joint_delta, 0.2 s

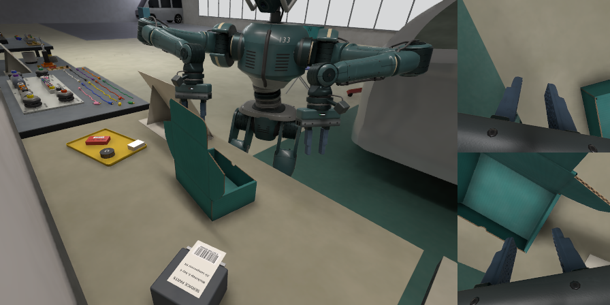R joints 105 44 -105 110 -89 73 -121, 467 -154 219, 19 8 -98, 13 -99 -5, 49. L joints 100 51 -103 108 -99 83 -95, 482 244 202, 20 12 -97, 46 -89 -1, 32. Torso joints 429. Base. Camera 1157 215 554, -81 -28 -51, -35 94 3

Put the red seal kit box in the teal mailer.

R525587477541510515530505 B500500500
